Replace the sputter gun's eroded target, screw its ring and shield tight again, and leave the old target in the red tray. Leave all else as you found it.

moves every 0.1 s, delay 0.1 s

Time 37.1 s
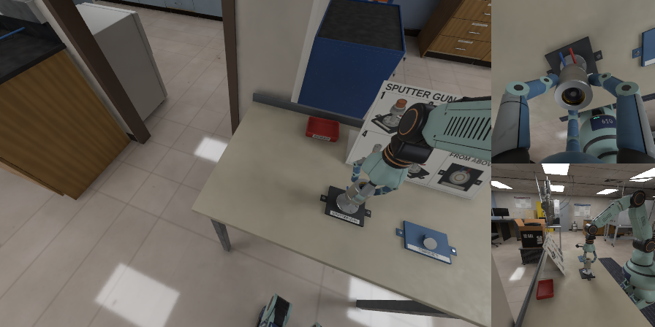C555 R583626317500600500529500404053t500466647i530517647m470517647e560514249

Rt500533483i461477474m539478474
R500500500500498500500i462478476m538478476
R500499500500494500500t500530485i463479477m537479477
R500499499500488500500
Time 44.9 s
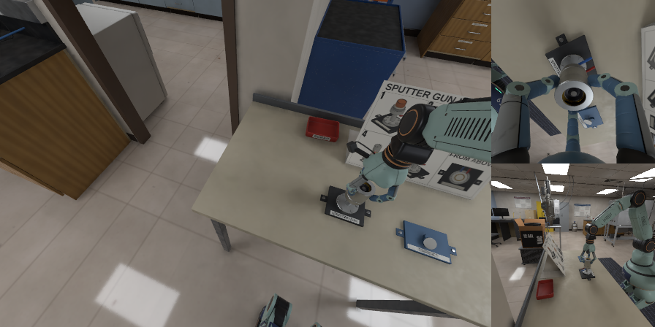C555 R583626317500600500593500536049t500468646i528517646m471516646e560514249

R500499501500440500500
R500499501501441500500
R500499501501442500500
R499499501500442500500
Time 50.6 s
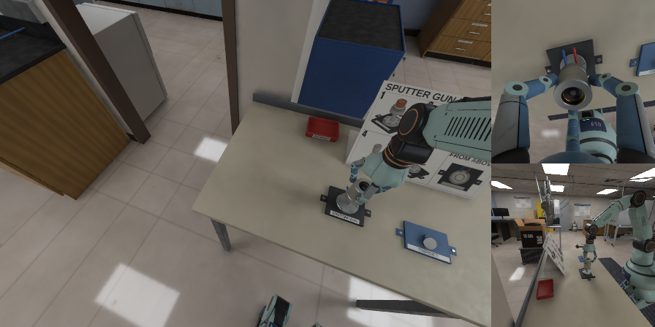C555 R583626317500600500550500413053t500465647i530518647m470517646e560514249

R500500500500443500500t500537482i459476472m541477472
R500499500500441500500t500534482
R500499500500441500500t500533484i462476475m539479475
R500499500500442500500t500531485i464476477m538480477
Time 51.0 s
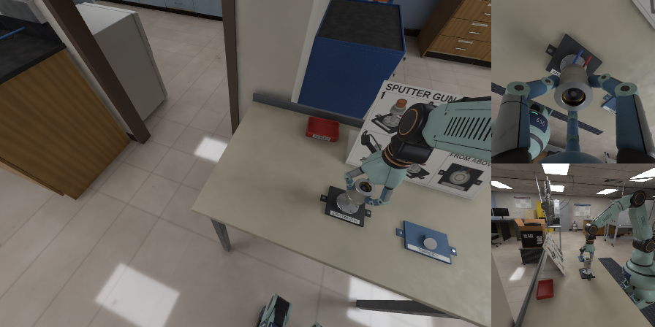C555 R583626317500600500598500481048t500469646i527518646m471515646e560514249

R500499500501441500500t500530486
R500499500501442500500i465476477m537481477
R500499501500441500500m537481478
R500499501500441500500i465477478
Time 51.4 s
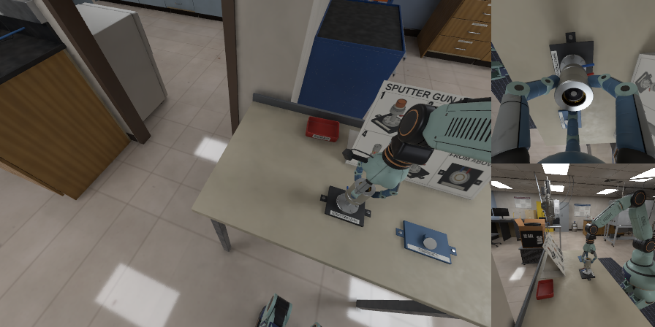C555 R583626317500600500576500565048t500469646i528518646m472516646e560514248

R500499501500442500500
R500499501500441500500
R500499501500441500500
R500499501500441500500
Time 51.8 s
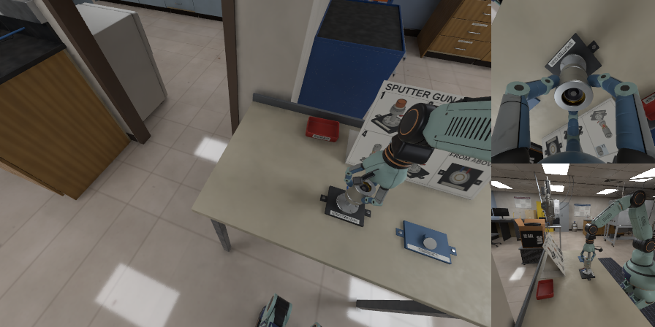C555 R583626317500600500497500600048t500468646i528517646m472516646e560514249

R499499501501442500500
R499499501501441500500
R499499501500441500500
R499499501500442500500
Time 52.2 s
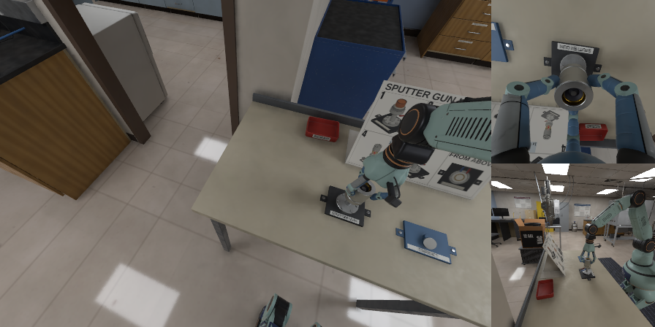C555 R583626317500600500421500561048t500468646i528517646m472517646e560514249

R499499500500441500500
R499499500500442500500
R499499500500441500500
R499499500501445500500i463479478
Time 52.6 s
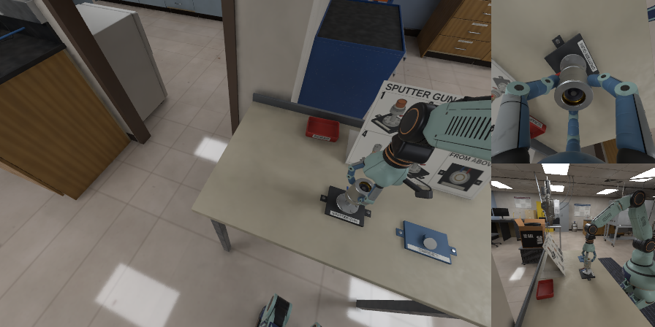C555 R583626317500600499403500476048t500468646i528516646m472517646e560514249

R499499500501467500500
R499499500500488500500
hold
R499499499500500500500
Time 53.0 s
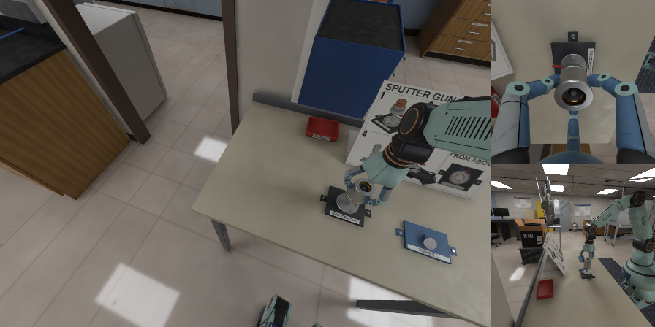C555 R583626317500600500421500439048t500469646i528517646m472517646e560514249

Rt500523491i471483486m528484486
R499499500500501500500t500508498i489494497m511494497
R499499500500503500500t500499500i501500500m499501500
R499500500500509500500t500497500i502501500m498502500
R499500500500517500500t500496500i503503500m496502500
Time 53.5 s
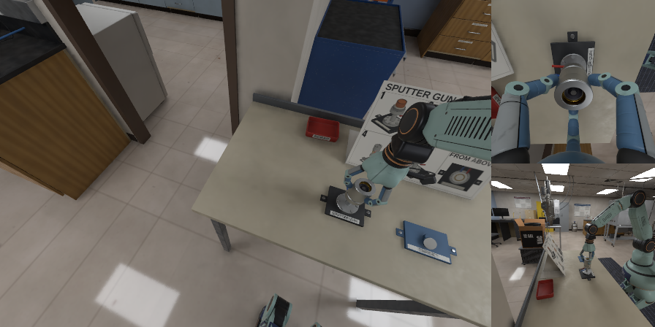C555 R583626317500600500419500442053t500466646i531517646m471518646e560514249

R500500499500534500500t500495500i504503500m494502500
R500500499500550500500t500495500
R500500500500557500500t500497500
R500500500500558501500
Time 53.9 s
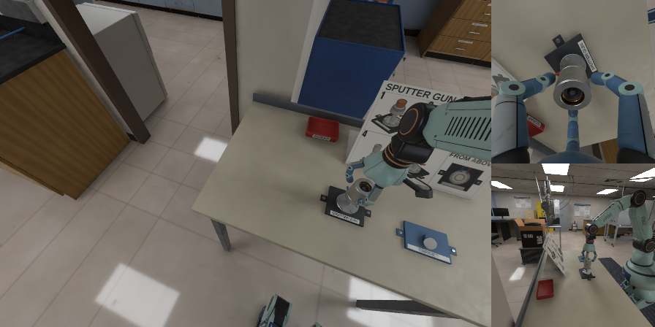C555 R583626317500600500400500496063t500460646i534520646m466520646e560514248

R500500500500559501500
R500500500500558500500
R500500500500558500500
R500500500500559500500
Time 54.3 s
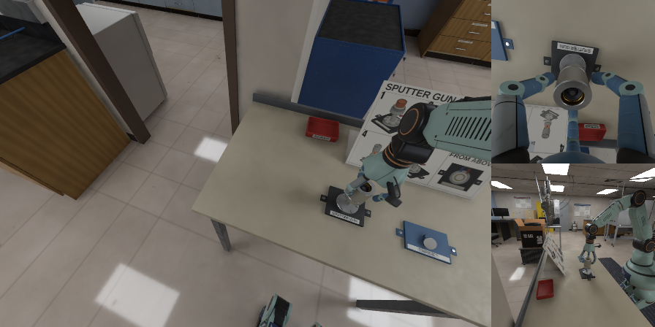C555 R583626317500600500443500582064t500460646i535520646m465520646e560514248

R500500500500559501500
R500500500500559501500
R501500500500558500500
R500500500500558500500
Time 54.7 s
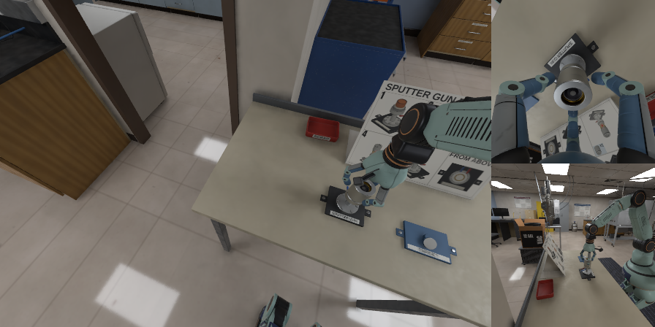C555 R583626317500600500518500598064t500460646i535520646m465520646e560514248

R500500500500558501500
R500500500500559501500
R500500500500559500500
R500500500500559500500
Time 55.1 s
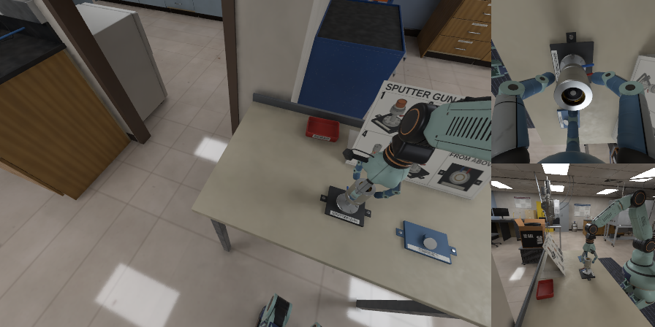C555 R583626317500600500588500548064t500460646i535520646m465520646e560514248

R500500500500559500500
R500500500500558500500
R500500500500559500500
R500500500500559501500
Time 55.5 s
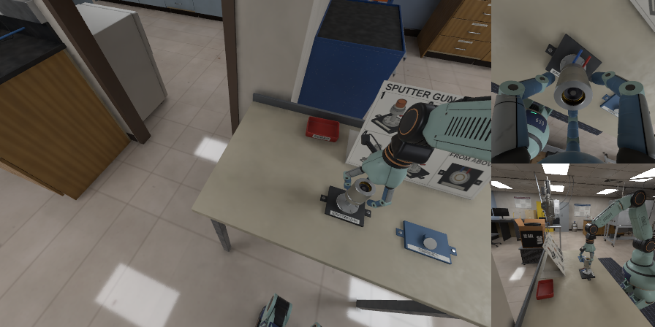C555 R583626317500600500592500461064t500460646i535520646m465520646e560514248

R500500500500558501500
R500500500500554500500
R500500500500533500500
R500500500500511500500
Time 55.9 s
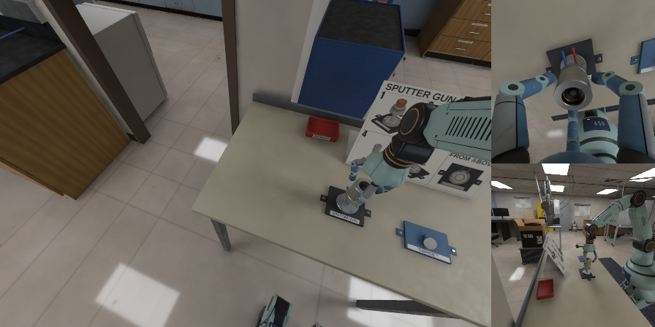C555 R583626317500600500535500406064t500460646i535520646m465520646e560514248

hold
hold
Rt500504500i496498500m505498500
R500500500500499500500m508496500
R500500500500498500500t500504500i496498500m504498500
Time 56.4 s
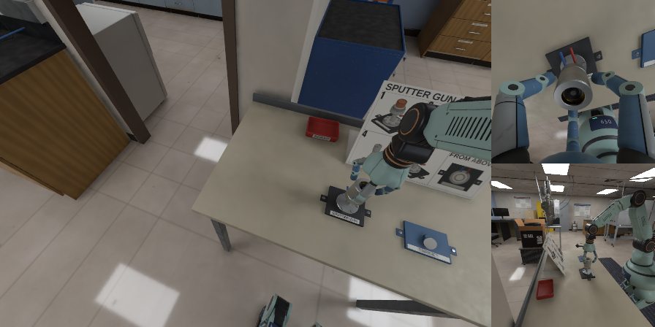C555 R583626317500600500531500405063t500461646i534520646m466520646e560514248

R500500500500496500500t500504500i496498500m503498500
R500500500500491500500t500504500i496498500m499500500
R500500500500483500500t500504500i499499500
R500500500500466500500t500512496i484490494m517491494
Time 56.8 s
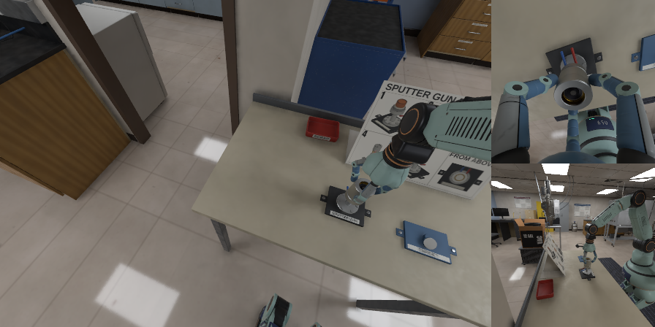C555 R583626317500600500538500408053t500465646i530518647m470517646e560514248

R500500500500450500500t500525490i469481483m534482483
R500500500500444500500t500534482i459475471m543476471
R500499500500441499500t500533483i460476472m541477472
R500499500500441499500t500532484i461476474m539477474
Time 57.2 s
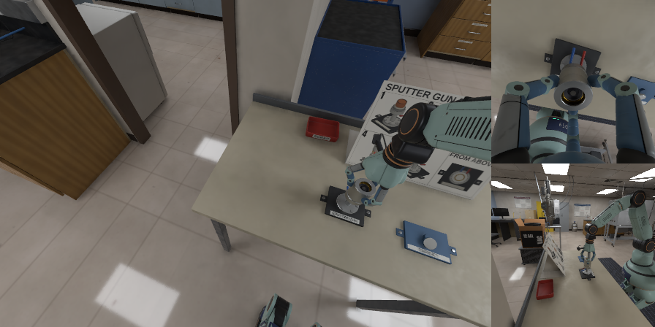C555 R583626317500600500587500451048t500468646i528517646m472516646e560514249

R500499500500442500500t500531485i462477475
R500499500500441500500m539478475
R500499500501441500500
R500499500500442500500
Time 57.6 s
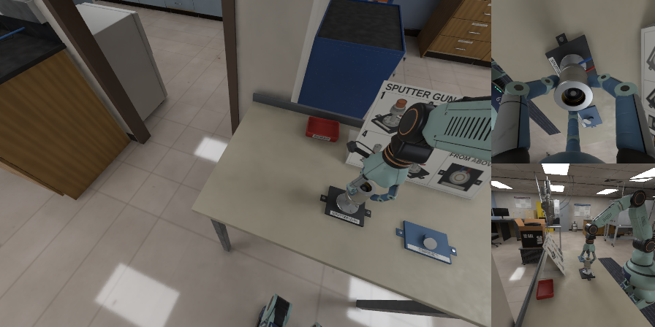C555 R583626317500600500593500537048t500468645i528517646m472516646e560514248

R500499501500442500500
R500499501500441500500t500530486i463477476m538478476
R500499500500441500500
R500499500500442500500
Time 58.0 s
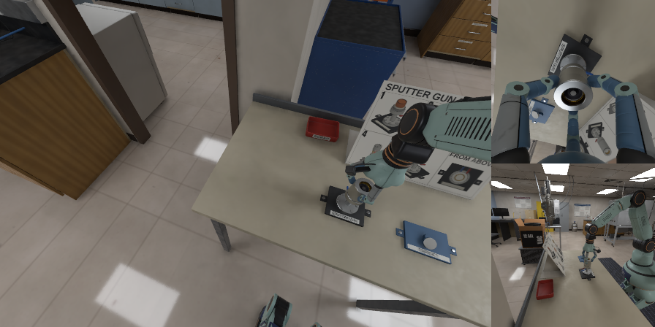C555 R583626317500600500519500598048t500468645i528517646m472516646e560514249

R500499501500442500500
R499499500500442500500
R499498500500442500500
R499498500500441500500
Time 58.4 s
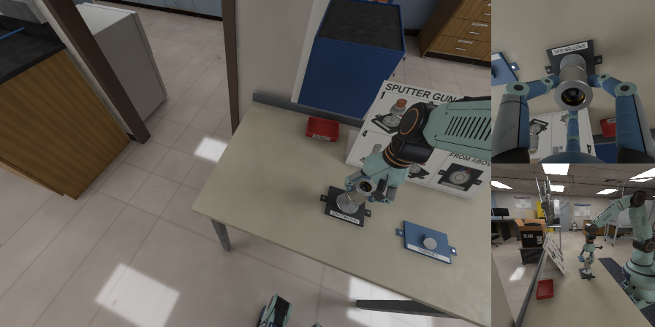C555 R583626317500600500446500584048t500468646i528517646m472516646e560514249

R499498500500441500500
R499497500500441500500
R499497500500441500500
R500498500500441500500
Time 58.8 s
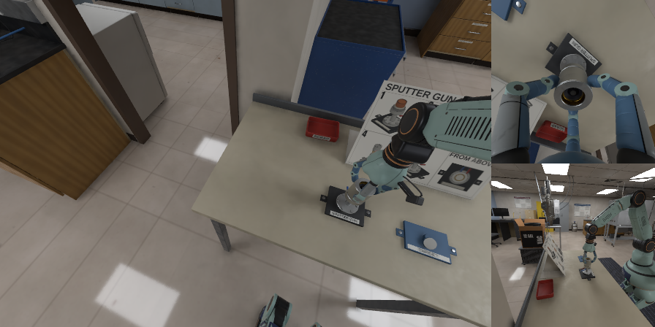C555 R583626317500600500401500510048t500468645i528517646m472517646e560514248

R500499500500446500500
R500499500500466500500
hold
hold
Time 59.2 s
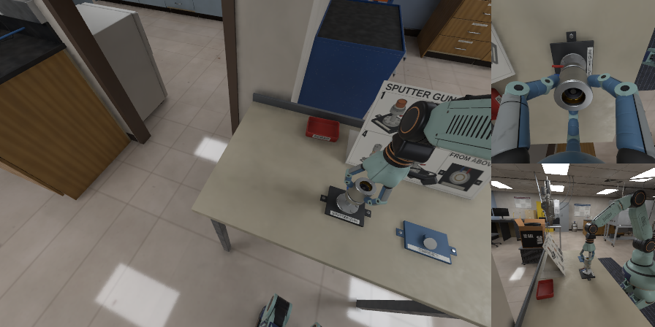C555 R583625317500600500420500441048t500468645i528517646m472517646e560514248

hold
R500498500500500500500
R500495500
R500491500
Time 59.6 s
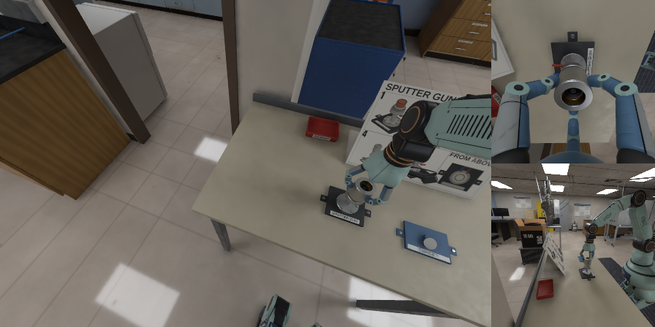C555 R583625317500600500421500439048t500468645i528517646m472517646e560514248

R500485500
R499473500t500530486i464477477m536476476
R499464499500502500500
R496470499500512500500m534474477
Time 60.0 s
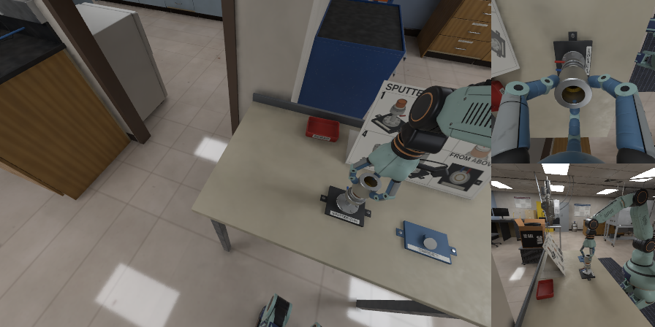C555 R583616317500600500420500440048t500468646i527518646m474519645e559512245

R489480501500523500500
R474488503500535501500i465476477
R459495502500545501500
R450504502499549500500t500531485i465475476m535475475
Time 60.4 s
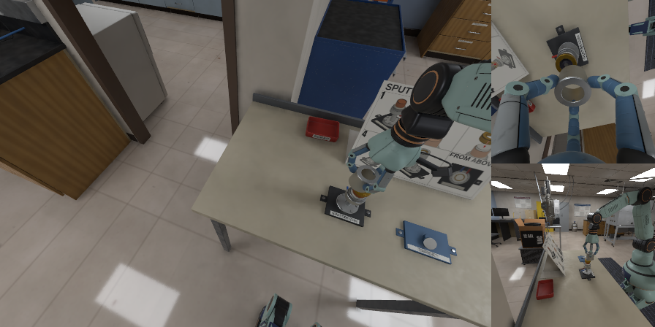C555 R574608318500600500402500478048t500467646i526518646m473517646e556510240

R448514502499550500500
R454528503500550501500
R462540503501550501500t500533484i464475475m536474475
R473547501500550501500i463474474m537474474
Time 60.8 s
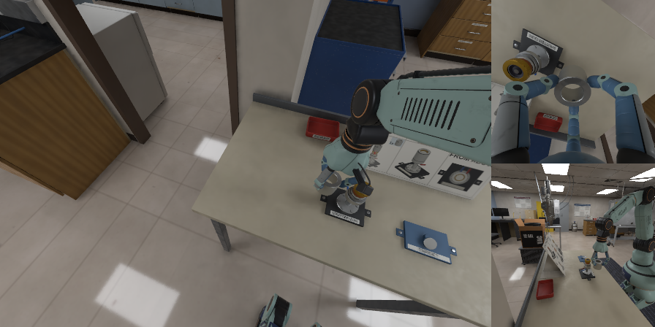C555 R553617319501600500414501551048t500467646i527517646m474517645e551510242

R482549501500550501500t500534483m537474473
R491543501500549501500
R495537500500549501500i463474473m537473473
R498527499501541500500
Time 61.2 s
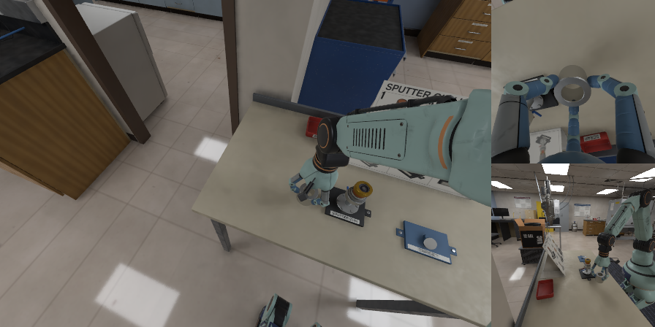C555 R546636319500600499472501596048t500467646i527517646m474517645e549515253

R500517499501531500500
R500507500500516500500
R500502500500505500500
hold
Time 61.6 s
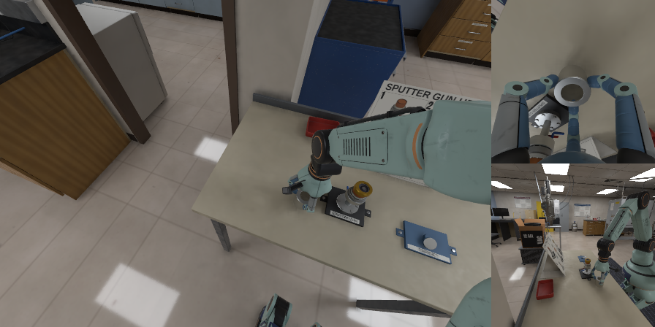C555 R546643319500600500509500600048t500467646i527517645m473517645e549518258

hold
R500504500
R500509500
R500509500i464474474m536473473
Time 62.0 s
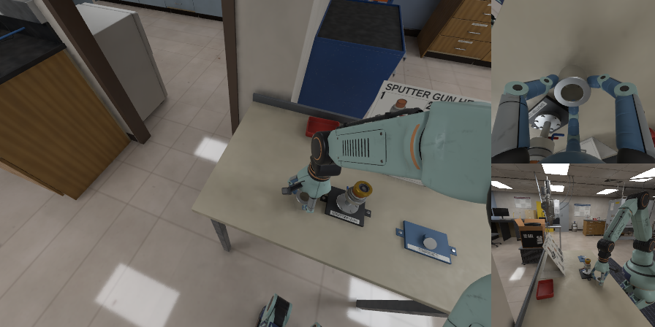C555 R546644319500600500510500600048t500467646i527517645m473516645e549518259

R501507500
R501504500
hold
hold
R500499500
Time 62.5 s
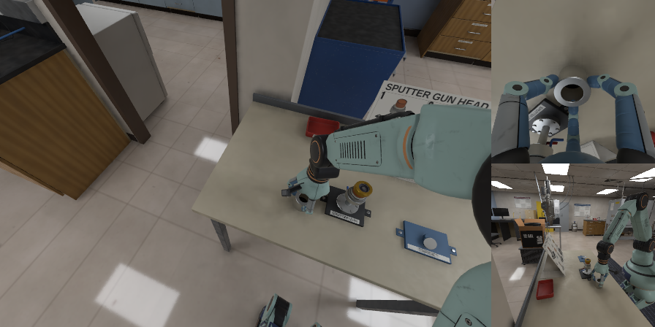C555 R546647319500600500509500600048t500467646i526517645m473516645e549520260

hold
R500500500i465473475m536473474
hold
R500501500t500522492i477483488m524483488
R500501499500501500500t500504499i495497499m504497499
R500501499t500498500i501501500m499501500
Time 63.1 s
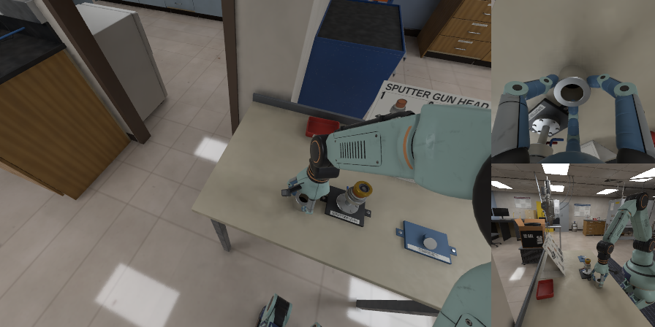C555 R546647319500600500509500600048t500466646i527517645m473516645e549520260

R500502499500501500500t500497500i503502500m497501500
R500498499500505500500t500495500i506503500m494502500
R500490500500515500500t500494500i507503500m493503500
R500478500500526500500t500497501i505502501m495502501
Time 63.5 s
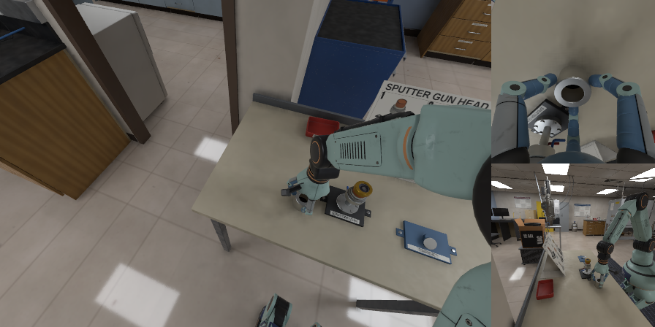C555 R546646319500600500517500599059t500461646i532520646m468519646e549519259

R502464500500539500500i503500501
R507454499500547501500
R515450499500550501500
R526454498499550500500
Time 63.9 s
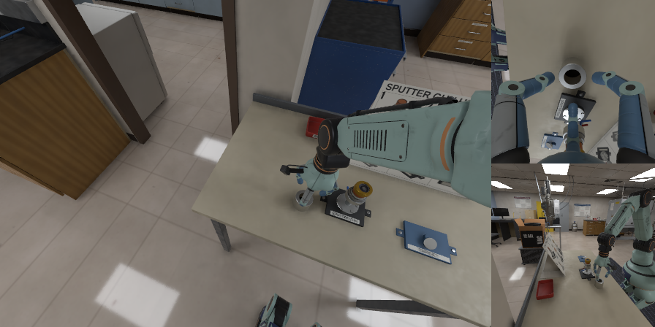C555 R547632319500600501564500577066t500459647i536521647m464520647e550514251

R539462498499551500500
R548474498499551500500
R551487498500551500500
R548497498500550500500
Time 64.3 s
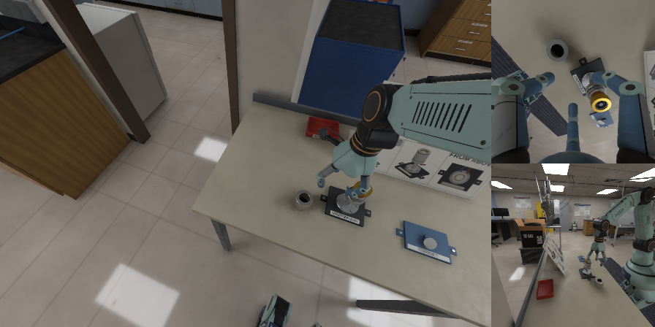C555 R563615318500600500599500511066t500459647i536520647m464520647e553510243

R541506498499549499500
R532513498499551499500
R517519499500551499500
R506520500500547499500
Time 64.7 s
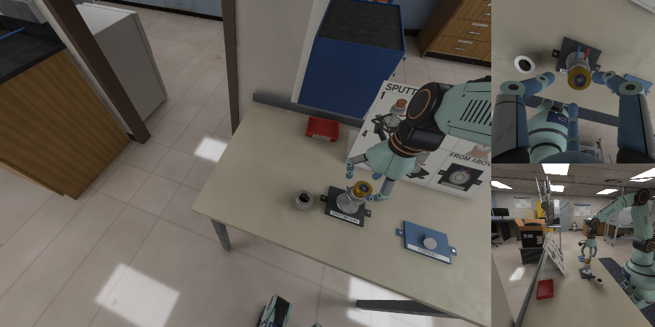C555 R582618317499600500572500431066t500459647i536520647m464520647e559512245

R501516500500538500500
R500511500500526500500
R500505500500513500500
hold
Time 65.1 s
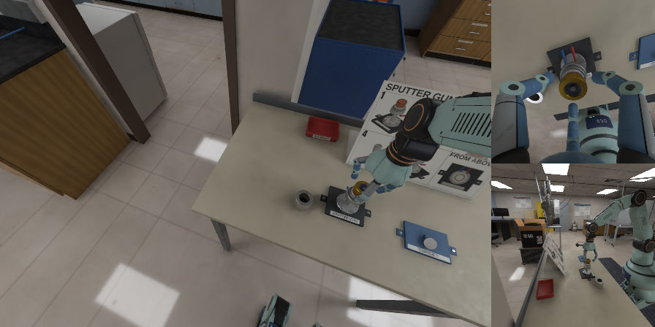C555 R583624317500600500532500405066t500459647i536520647m464520647e560514247

hold
Rt500504500i497498500m503498500
Rt500512500i489494500m511494500
Rt500512500i489494500
